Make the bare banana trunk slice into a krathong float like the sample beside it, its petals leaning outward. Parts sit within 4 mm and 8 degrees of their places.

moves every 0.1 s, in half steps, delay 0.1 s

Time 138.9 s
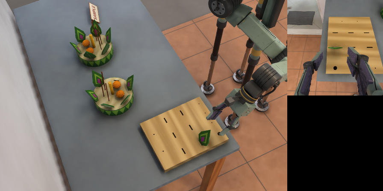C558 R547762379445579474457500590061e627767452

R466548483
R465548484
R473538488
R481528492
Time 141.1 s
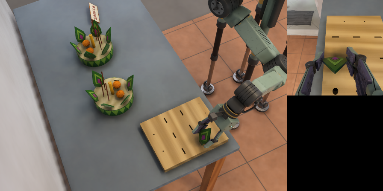C558 R535774374445579474457500590055e620772448

R479450519500494500500
R461448535500488500500
R446446547500482500500
R430448560500478500500
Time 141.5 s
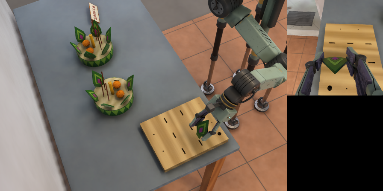C558 R531763378446579471453500588055e619766445

R423454567502478499500
R422466569502478499500
R420472570500476500500
R419476571500476500500e440464458
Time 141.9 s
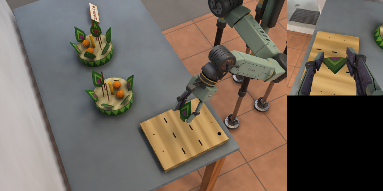C558 R515754391452579463440500580055e614758438

R417478572503476500500
R417484572503476500500e425432459
R417488572502474499500e430408463
R417492572500474500500
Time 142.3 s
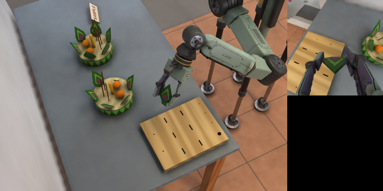C558 R498749406459580456426500568055e600748430

R413496573501474502500e414388478
R414500572501476502500e409378490
R419500571502474499500e396388500
R415508574503474500500e380400512
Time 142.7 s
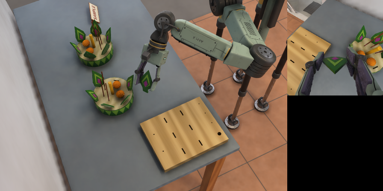C558 R481748421469580449415500553055e582725425

R419514571503474500500e380420522
R419520571501474502500e370454525
R420528570501474502500e365486529
R430538560501476502500
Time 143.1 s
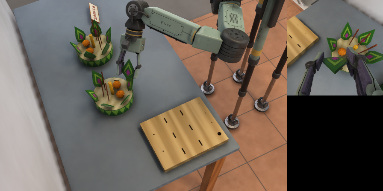C558 R463751437480581444406500535055e555709429

R441544551500480500500
R457546536500486500500
R474542522501492502500e461506515
R490540510501496502500e484488512
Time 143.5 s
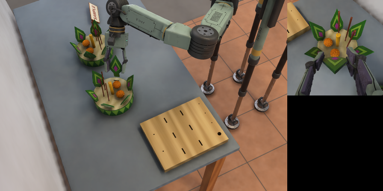C558 R450760448488581442402500520055e533711434

R497534502e495490506
R500520500
R500508500
hold
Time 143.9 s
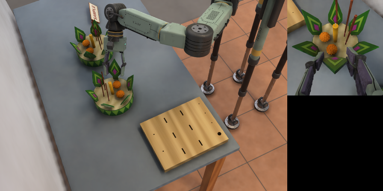C558 R448767449489581442402500518055e531710436

hold
R500506500
R500512503
R500514503
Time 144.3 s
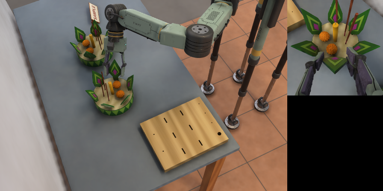C558 R449768449489581442402500518055e531710436

R498512501
R500512500
R500510500
R500506500
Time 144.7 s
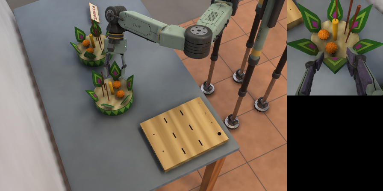C558 R448770450489581442402500518055e530711436

R500502500
hold
hold
R500510500
R500518500
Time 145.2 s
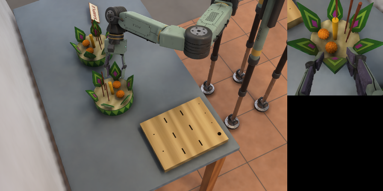C558 R448771449489581442402500518055e530712436

R500520500
R500516500
hold
R500504500
